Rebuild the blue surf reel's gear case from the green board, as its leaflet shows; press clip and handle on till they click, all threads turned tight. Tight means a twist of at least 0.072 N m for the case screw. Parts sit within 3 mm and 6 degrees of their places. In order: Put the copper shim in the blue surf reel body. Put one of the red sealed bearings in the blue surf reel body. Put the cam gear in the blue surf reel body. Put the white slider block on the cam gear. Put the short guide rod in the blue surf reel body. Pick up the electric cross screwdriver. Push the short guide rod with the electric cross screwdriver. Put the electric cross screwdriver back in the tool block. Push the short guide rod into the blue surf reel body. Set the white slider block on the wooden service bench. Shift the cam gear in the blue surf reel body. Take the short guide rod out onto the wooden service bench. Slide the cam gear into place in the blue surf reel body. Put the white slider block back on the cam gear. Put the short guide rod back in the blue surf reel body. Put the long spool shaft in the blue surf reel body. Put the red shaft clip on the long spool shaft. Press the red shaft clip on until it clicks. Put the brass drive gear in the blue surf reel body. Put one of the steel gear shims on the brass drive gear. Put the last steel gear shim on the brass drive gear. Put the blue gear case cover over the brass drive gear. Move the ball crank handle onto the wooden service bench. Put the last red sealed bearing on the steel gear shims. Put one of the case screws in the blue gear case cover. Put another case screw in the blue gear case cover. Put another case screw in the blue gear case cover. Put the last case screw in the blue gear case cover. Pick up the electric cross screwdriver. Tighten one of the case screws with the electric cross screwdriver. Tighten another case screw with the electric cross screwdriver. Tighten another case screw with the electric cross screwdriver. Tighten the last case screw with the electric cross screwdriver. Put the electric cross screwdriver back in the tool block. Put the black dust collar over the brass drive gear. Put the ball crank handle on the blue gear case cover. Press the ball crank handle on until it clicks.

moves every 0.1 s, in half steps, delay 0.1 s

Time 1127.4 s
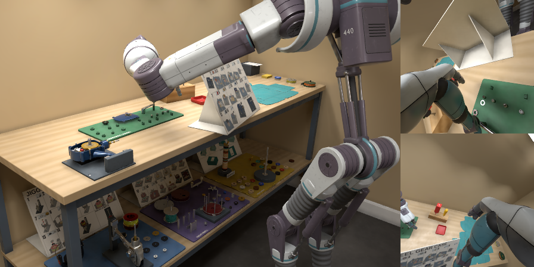C521 R540503693500600500456500590119t521486652i530630654m506630655e644497718 L462621684496598521402501481085t522514652i522370653m508446593e463576565

L500502500e532548518
L500496500498498502500t500495501i500501500e532544518
L500472498498490500500t500491501i500505501e516522507
L497440496498480500500t500489501i500507502e497496494
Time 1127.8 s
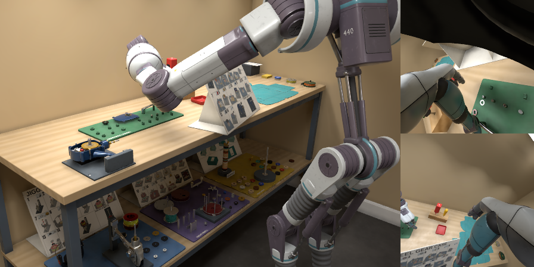C521 R540503693500600500456500590119t521486652i530630654m506630655e644497718 L462621683496598521402500479082t522511653i522371653m508446593e470587568

L493420495498472500500t500489500i500509501
L495420495498466498500t500489500i500510501
L497428496498464498500t499489500i499511500
L495438497498464498500t500490500i500511500
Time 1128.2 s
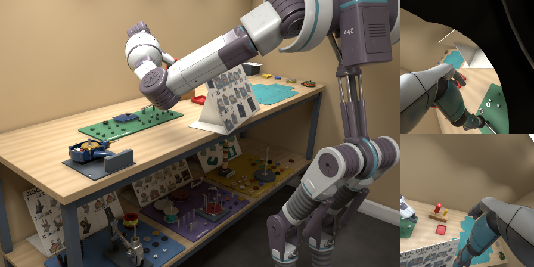C521 R540503693500600500456500590119t521486652i530630654m506630655e644497718 L461604682492598517409500458062t522497653i522383655m508446593e468584565

L497446496498462498500t500490495i500511500
L497450496500462498500t501489487i500511494
L497458496500464498500t502490484i501511489e497498482
L497464496500464498500i502510484e499500484
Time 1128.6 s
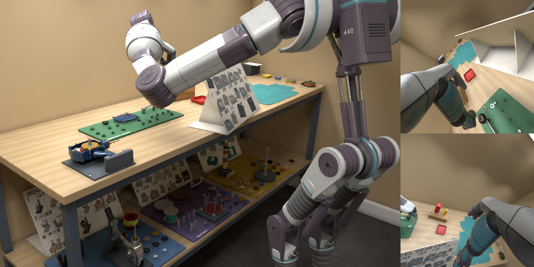C521 R540503693500600500456500590119t521486652i530630654m506630655e644497718 L460593681489599513425500434040t522482645i522399652m508446593e466581561

L500470498500464498500t502494491i503509486e499500484
L500472498500464498500t500492495i502509491e505510493
L500476498500464498500t500490497i502509497e507514497
L500478498500462498500t500491499i501506499e505508493
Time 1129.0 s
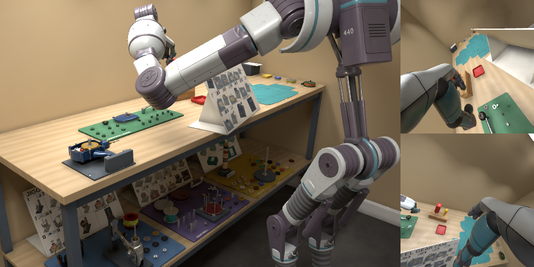C521 R540503693500600500456500590119t521486652i530630654m506630655e644497718 L460586681488599509445501416025t524474634i525411635m508446593e466582558

L498478498500462500500i500505500
L500484498500462500500i500505500
L500484498500464498500t500500499
L500488498500464498500t500500499
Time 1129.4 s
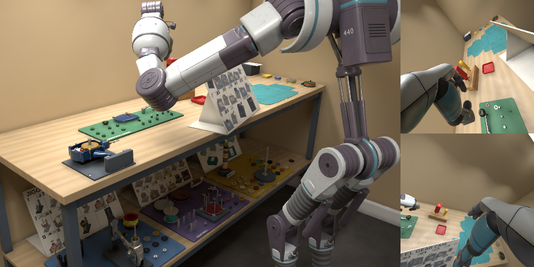C521 R540503693500600500456500590119t521486652i530630654m506630655e644497718 L459581680487599504474501403014t524466633i526419635m508446593e467583557

L500490500500464498500t500498500i500501500e507512503
L502492500500466500500t501500500i500502499m500500499e537552536
L500496500500468500500t500500501i500500499e574592575
L502500502500468498500t500501500e594602596
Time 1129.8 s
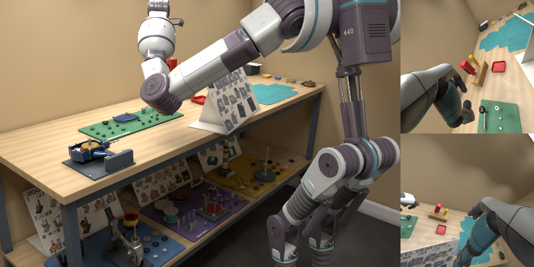C521 R540503692500600500456500590119t521486652i530630654m506630655e644497718 L459579680488599502497502400012t525466633i526420635m508446593e470588560

L504502501500466498500t500497499i501502499m500500499e599588603
L504500499498464500500t500495498i501505499m501500496e599570601
L504504499496464501500t500494498i501506498e595552594
L504504499498464500500t499500501i499498501m500500502e590540587
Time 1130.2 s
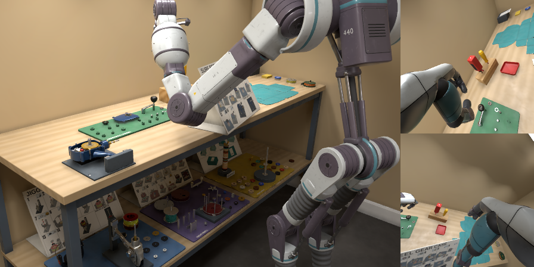C521 R540503693500600500456500590119t521486652i530630654m506630655e644497718 L459580679491600500523502403008t525463632i527423634m509446590e491607580

L502506500498468500500t500502502e574528569
L502508500496480501500e546516540
L500502500496492503500e518504517
hold
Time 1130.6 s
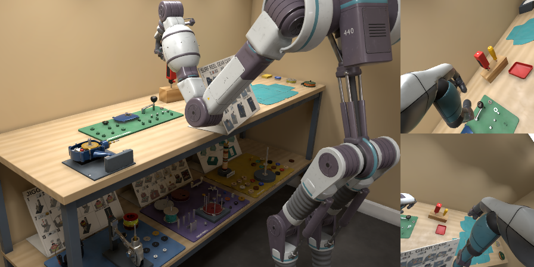C521 R540503693500600500456500590119t521486652i530630654m506630655e644497718 L460581679492600498542502409010t524464634i526420635m508446593e507614594

hold
hold
L498500498500500500500
hold
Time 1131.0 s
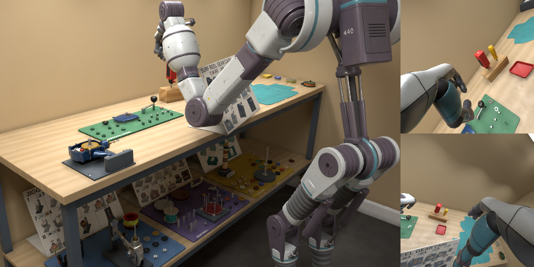C521 R540503693500600500456500590119t521486652i530630654m506630655e644497718 L459581679491600497542501409011t524464634i526420635m508446593e507614595

hold
hold
L500502500502516498500
L500504500502532498500
L498506500500538498500
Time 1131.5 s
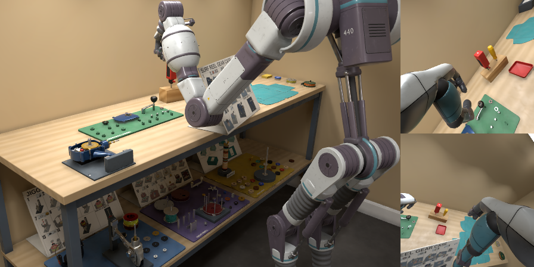C521 R540503693500600500456500590119t521486652i530630654m506630655e644497718 L459581679492600498538501407011t524464634i526420635m508446593e507614595

L498508500499538496500e469488477
L498510500501538496500e458486463
L498512500501538496500e463486466
L500516500501538496500e460482461
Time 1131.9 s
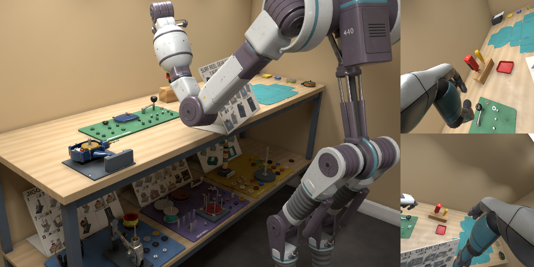C521 R540503693500600500456500590119t521486652i530630654m506630655e644497718 L459582679493600500510501401011t524464634i526420635m508446593e500611589

L500518502501538496500e463482464
L498522502501538496500e466484470
L499526504501538496500e463478466
L499528504499538496500e461474465
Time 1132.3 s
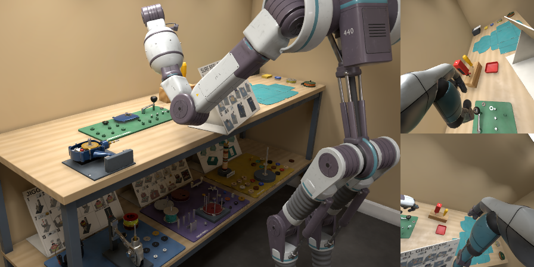C521 R540503693500600500456500590119t521486652i530630654m506630655e644497718 L459586679495600502482501402011t524464634i526420635m508446593e492608582

L498530502499538496500e456468460
L498534502501538494500e451464456
L498534502501538494500e462468471
L499538504501538496500e475476486
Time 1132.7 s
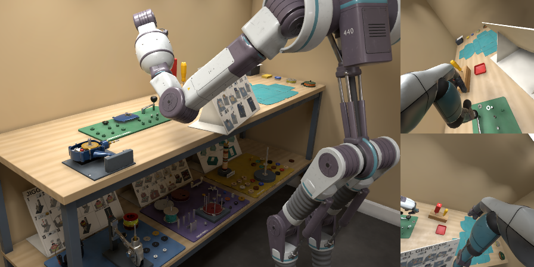C521 R540503693500600500456500590119t521486652i530630654m506630655e644497718 L459594680498600502452501412011t524464634i526420635m508446593e481599573

L501542506501538496500e473472489
L501544506501536496500e479476498
L499540504501534496500e482478503
L500528502500522498500e488486502
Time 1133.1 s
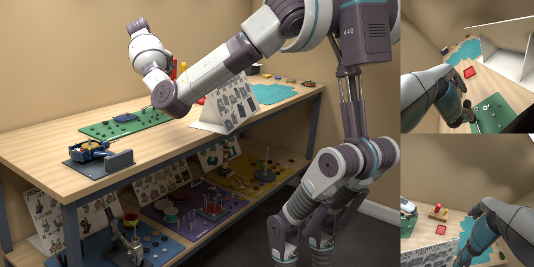C521 R540503693500600500456500590119t521486652i530630654m506630655e644497718 L459602681501600502432502427011t524464634i526420635m508446593e477595572

hold
hold
L500498500
hold
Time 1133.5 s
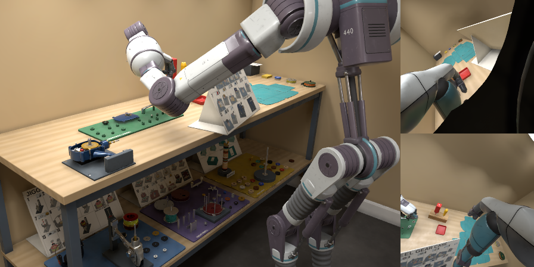C521 R540503693500600500456500590119t521486652i530630654m506630655e644497718 L459605681502600502425503434011t524464634i526420635m508446593e476593572

Le481480483
Le463458468
L498498500e458448463
Le461446465
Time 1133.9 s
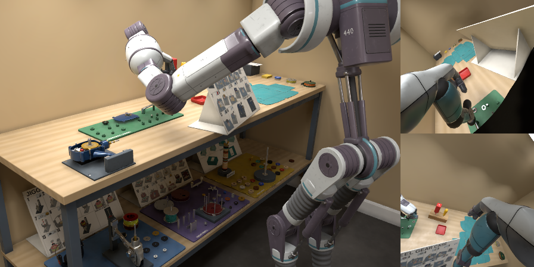C521 R540503693500600500456500590119t521486652i530630654m506630655e644497718 L459605682502600502425502434011t524464634i526420635m508446593e472589569

Le461446467
Le464446470
Le468446473
Le471444475
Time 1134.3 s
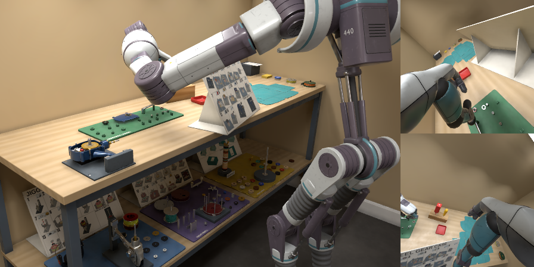C521 R540503693500600500456500590119t521486652i530630654m506630655e644497718 L460605682501600501425502434011t524464634i526420635m508446593e464577563

Le472444479
Le474448483
Le477448484
L498498500e479448488
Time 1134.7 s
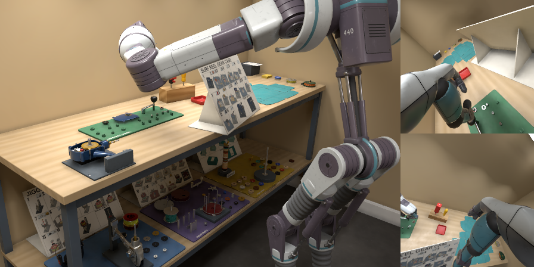C521 R540503693500600500456500590119t521486652i530630654m506630655e644497718 L460605682502600501425502434011t524464634i526420635m508446593e458565559

Le482450489
Le484452491
Le486454492
Le489454494
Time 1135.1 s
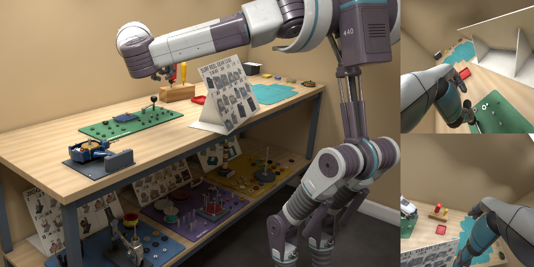C521 R540503693500600500456500590119t521486652i530630654m506630655e644497718 L459605682502600501425502434011t524464634i526420635m508446593e453552556

L500500500e489456496
Le489458498
Le491462498
L498498500502500500500e492460500
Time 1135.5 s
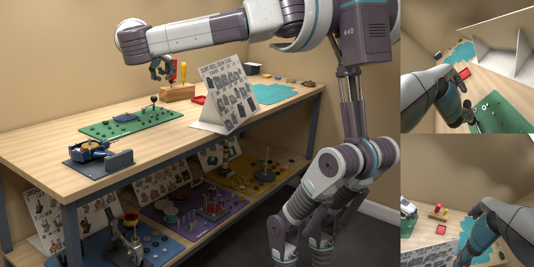C521 R540503693500600500456500590119t521486652i530630654m506630655e644497718 L460605682502600501425502434011t524464634i526420635m508446593e451543556

L500498500e492460502
Le494464501
Le494462503
Le495462505
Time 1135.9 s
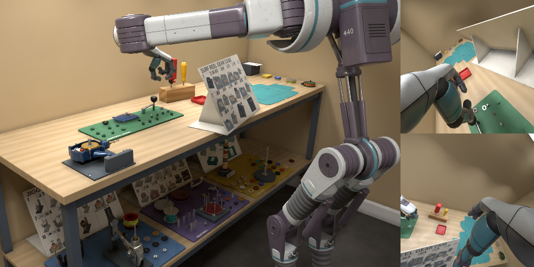C521 R540503693500600500456500590119t521486652i530630654m506630655e644497718 L459605682502600502425503434011t524464634i526420635m508446593e450537556

Le495464507
Le497466507
hold
hold
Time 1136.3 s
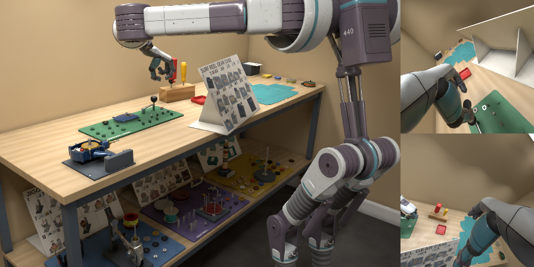C521 R540503693500600500456500590119t521486652i530630654m506630655e644497718 L459605682502600502425503434011t524464634i526420635m508446593e449529557

hold
hold
hold
hold
L500504502
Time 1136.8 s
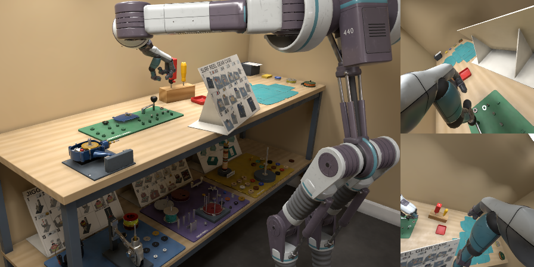C521 R540503693500600500456500590119t521486652i530630654m506630655e644497718 L459605682502600502425503434011t524464634i526420635m508446593e449528558

L500508502
L502514502
L501516504
L501522504
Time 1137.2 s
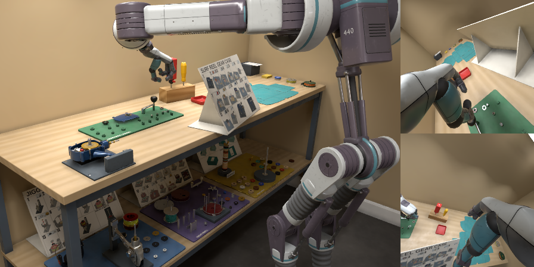C521 R540503693500600500456500590119t521486652i530630654m506630655e645497718 L460607682502600502425503434011t524464634i526420635m508446593e449529558

L503524504
L503528504
L503530504
L503532506
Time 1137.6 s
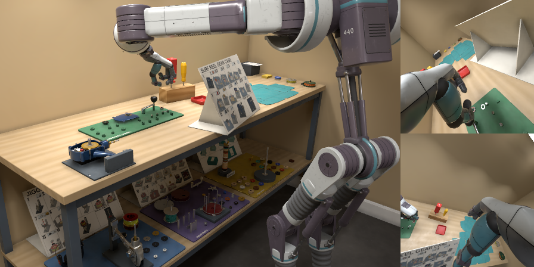C521 R540503693500600500456500590119t521486652i530630654m506630655e644497718 L460613683502600502425503434011t524464634i526420635m508446593e449531560

L503534506
L501534504
L501534504
L503534504e501506514
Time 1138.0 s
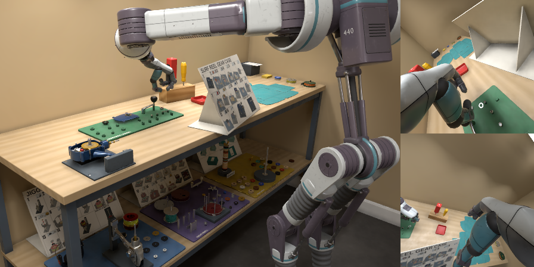C521 R540503693500600500456500590119t521486652i530630654m506630655e644497718 L460620684502600502425503434011t524464634i526420635m508446593e449534562

L503536504
L503532506
L503532504
L501530504
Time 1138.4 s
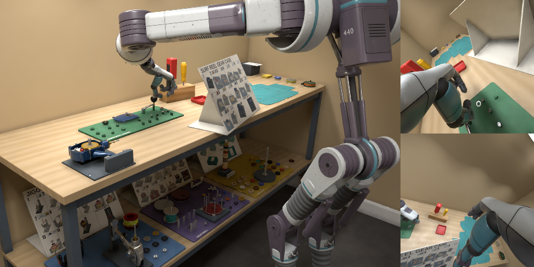C521 R540503693500600500456500590119t521486652i530630654m506630655e644497718 L461627685502600502425503434011t524464634i526420635m508446593e450536565

L500528502
L500524502
L500520502
L500514502500502500500
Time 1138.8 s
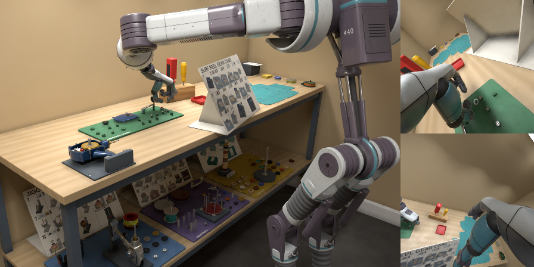C521 R540503693500600500456500590119t521486652i530630654m506630655e644497718 L461633685502600502425503434011t524464634i526420635m508446593e450539566

L502508500
hold
hold
hold
hold
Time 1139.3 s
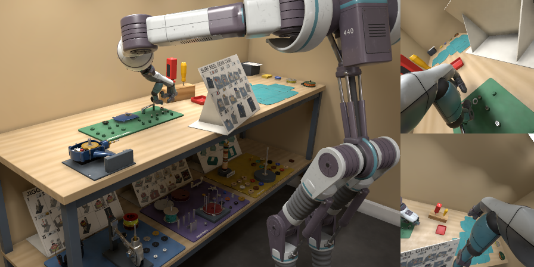C521 R540503693500600500456500590119t521486652i530630654m506630655e644497718 L461635685502600502424503435011t524464634i526420635m508446593e451540567

hold
L503522495
L506542489500498500500
L504542491
L500526498
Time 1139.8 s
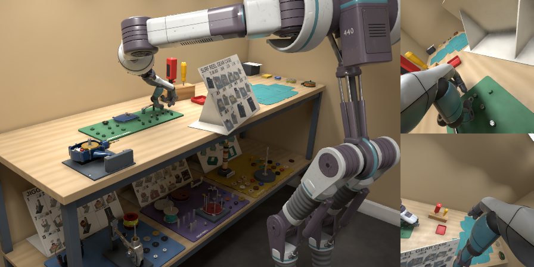C521 R540503693500600500456500590119t521486652i530630654m506630655e644497718 L462640684502600501425503434011t524464634i526420635m508446593e451542567

L500516500
L500510500
hold
hold
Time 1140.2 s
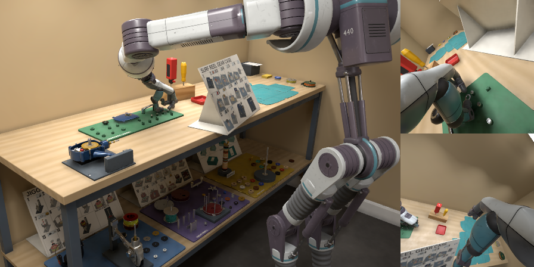C521 R540503693500600500456500590119t521486652i530630654m506630655e644497718 L462643684502600502425503434011t524464634i526420635m508446593e451543568

L502500500
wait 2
L500502500
L500504500
L500506500
L500506500t500497500i500501500
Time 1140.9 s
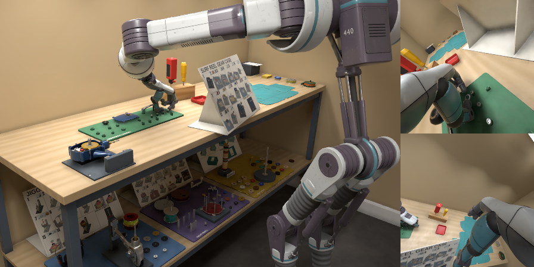C521 R540503693500600500456500590119t521486652i530630654m506630655e644497718 L462644684502600502425503434011t524464634i526420635m508446593e452544568

L500506500t500494500i501505500
hold
Lt500496500
Li500504500
L500506500i500504501
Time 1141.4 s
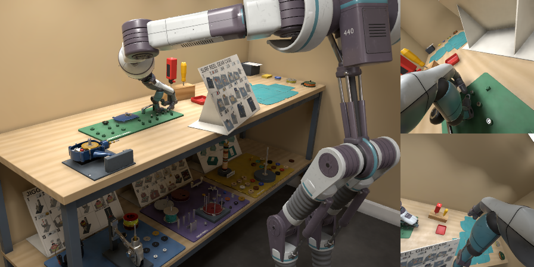C521 R540503693500600500456500590119t521486652i530630654m506630655e644497718 L462644684502600502425503434004t525459633i527424635m508446593e452544568

Lt499498500i500504501
Lt500497500i501504501
L500508498t500501500i500501500
L500508498t501495497i501504497m500500498
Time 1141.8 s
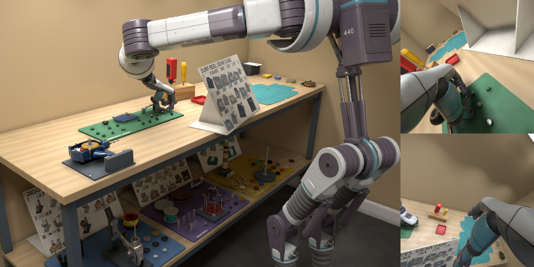C521 R540503693500600500456500590119t521486652i530630654m506630655e644497718 L462644684502600502425503434002t524459634i527427636m508446593e452544568

Lt501490495i501509495m500501496
L500506498t501486493i502512493
Li502513494m500500496
L500506498t502486494m500500496
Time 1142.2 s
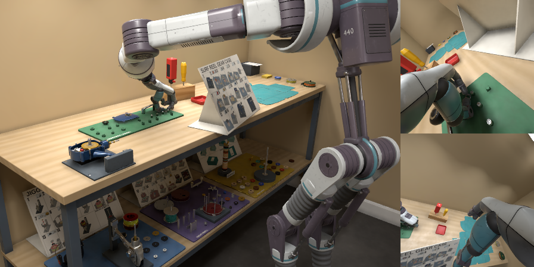C521 R540503693500600500456500590119t521486652i530630654m506630655e644497718 L462644684502600502425503434001t524458633i527427635m508447589e452544568

Lm500500496
Lm500500496
hold
L500508498m500500496
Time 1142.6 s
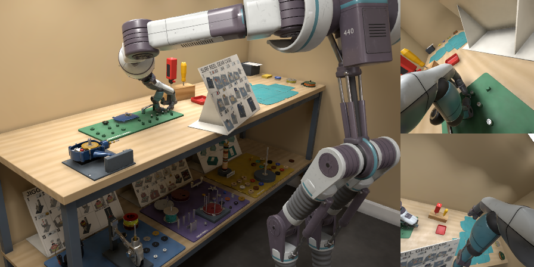C521 R540503693500600500456500590119t521486652i530630654m506630655e644497718 L462644684502600502425503434001t524458633i527427635m508446585e452544568

hold
Lm500500496
hold
Lm500499498
